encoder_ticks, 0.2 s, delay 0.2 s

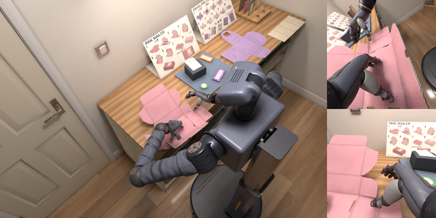R joints 20 54 -65 115 -25 -40 124, 485 -146 871, 37 55 -75, 93 -27 25, 84, tips 15 -3 124, 21 96 125, 4 96 126, -13 97 122, -27 96 107. L joints 47 44 -80 107 68 -44 -21, 405 67 836, -1 -1 -100, -20 98 0, 96, tips 15 12 123, 21 -106 124, 4 -110 125, -13 -106 121, -28 -105 102. Torso joints 767. Base. Camera -182 535 2184, 48 -33 -82, -68 -73 -11
2277,2664,1312,3358,1766,1598,3459,84,15,-3,124,21,96,125,4,96,126,-13,97,122,-27,96,107,2579,2546,1137,3270,2816,1545,1811,96,15,12,123,21,-106,124,4,-110,125,-13,-106,121,-28,-105,102,767,0,0,2048

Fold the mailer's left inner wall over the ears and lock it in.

2277,2664,1312,3359,1766,1597,3459,85,14,-3,124,21,96,125,4,96,125,-12,97,122,-28,98,106,2585,2553,1125,3281,2844,1536,1755,96,15,11,123,21,-105,124,2,-101,126,-12,-106,122,-28,-104,102,767,0,0,2048
